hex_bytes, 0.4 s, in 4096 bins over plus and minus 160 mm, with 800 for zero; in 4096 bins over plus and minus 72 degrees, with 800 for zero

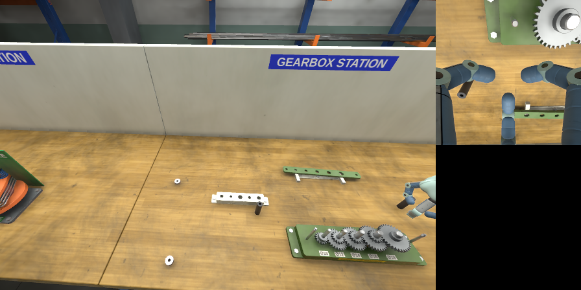R 620 511 263, -1 100 -1, -83 0 56, 36, tips 0 -26 133, 22 13 133, -22 13 132. Base. Camera 646, 0 66 75, 100 0 0

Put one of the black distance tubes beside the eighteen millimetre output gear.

3CF68790B8027F87F3BFF800800800800800800800800800800800800
